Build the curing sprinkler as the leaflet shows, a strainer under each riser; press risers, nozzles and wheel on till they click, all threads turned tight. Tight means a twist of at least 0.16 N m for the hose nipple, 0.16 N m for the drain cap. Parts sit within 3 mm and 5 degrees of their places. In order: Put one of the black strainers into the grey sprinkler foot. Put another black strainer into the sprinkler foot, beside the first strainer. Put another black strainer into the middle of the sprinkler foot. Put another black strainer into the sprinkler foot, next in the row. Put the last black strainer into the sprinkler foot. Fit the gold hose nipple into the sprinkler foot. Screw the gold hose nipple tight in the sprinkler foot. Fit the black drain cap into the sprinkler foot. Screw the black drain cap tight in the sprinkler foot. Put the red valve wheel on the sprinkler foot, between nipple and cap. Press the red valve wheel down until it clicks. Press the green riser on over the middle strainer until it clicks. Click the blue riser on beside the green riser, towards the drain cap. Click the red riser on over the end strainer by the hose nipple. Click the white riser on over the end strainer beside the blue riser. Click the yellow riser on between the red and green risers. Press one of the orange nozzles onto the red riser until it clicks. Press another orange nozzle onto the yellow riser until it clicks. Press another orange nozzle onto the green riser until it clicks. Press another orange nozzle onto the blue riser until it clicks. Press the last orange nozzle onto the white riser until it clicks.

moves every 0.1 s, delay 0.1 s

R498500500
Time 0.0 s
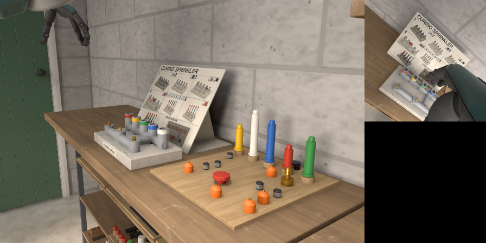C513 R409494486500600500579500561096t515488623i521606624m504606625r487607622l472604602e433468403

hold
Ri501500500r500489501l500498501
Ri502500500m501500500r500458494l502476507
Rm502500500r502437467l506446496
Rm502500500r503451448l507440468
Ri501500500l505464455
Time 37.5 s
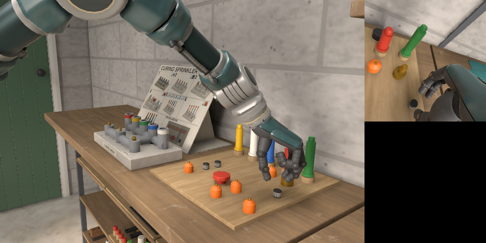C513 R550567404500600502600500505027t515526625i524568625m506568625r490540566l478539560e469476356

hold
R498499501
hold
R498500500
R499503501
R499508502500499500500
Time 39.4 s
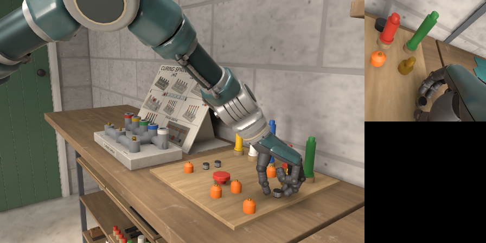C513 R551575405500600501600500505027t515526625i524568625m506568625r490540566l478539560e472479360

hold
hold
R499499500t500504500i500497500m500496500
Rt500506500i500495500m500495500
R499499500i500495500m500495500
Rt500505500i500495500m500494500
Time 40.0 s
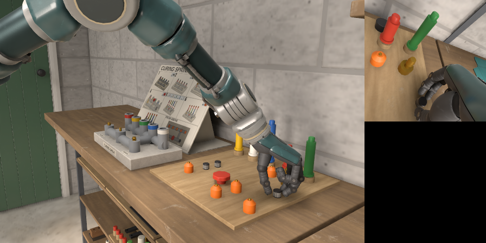C513 R551575405500600501600500505019t515530625i524564625m506564626r490540566l478539560e472479359

Rt500505500i500495500m500495500
Rt500505500i500495500m500494500
Rt500500499i500494500m500500499
Rt500505498i499498499m500497498
Rt501511497i499498499m500495498r500501498l501500498
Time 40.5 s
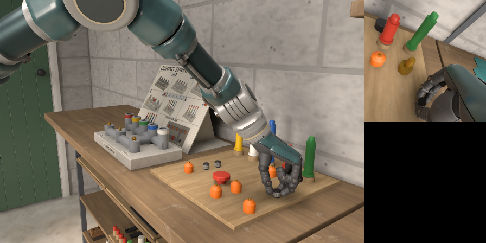C513 R551575405500600501600500505012t515532625i525558626m506560626r490540566l478539560e472479359

Rt501512497r500500497
R498495501t501510497i499497498m500495498r500500497l501500497
R496489503i499496498r500500497e499500496
R489485511500499500500r500500497l501500497
R480483521500497500500r500500497
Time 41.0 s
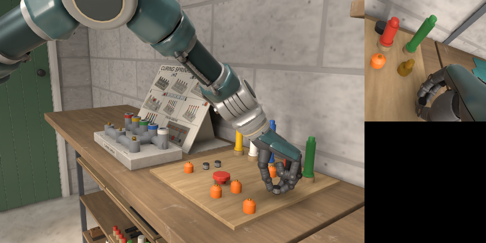C513 R550572405500600501600500505011t515534624i524559625m506560626r490540562l479539556e471479359

R471483531500496500500
R466483537500495500500r500500497l500500498
R463484540500494500500l500500498e497490508
R463484540500493500500t500511497i499495499m500494497l500501498e498492507
R463485540500492500500t500512497m500493497r499501498e499494509
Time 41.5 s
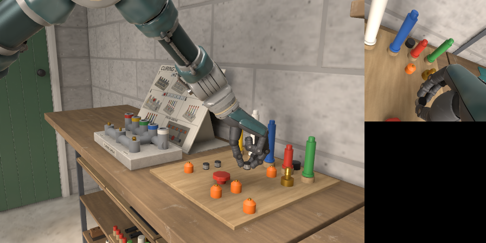C513 R535564422500600501599500513011t515534624i524559625m506560626r491540558l479539553e468471361

R463486540500492500500i499494498l500501499e500495511
R463487541500491500500r500501499l500501499e501497512
R463487541500491500500r500502499l500501499e502498513
R462488541500491501500e503499514
R462488541500491501500e504501516
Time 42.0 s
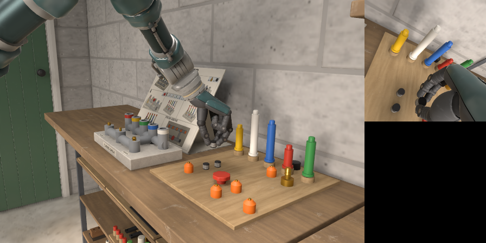C513 R519558440501600500597499526010t515534625i524559625m507560626r490541556l479541551e467468365

R463488540500490500500e505502517
R463488540500490500500
R462489540500490500500
R462490541500491500500
R462490541500491500500
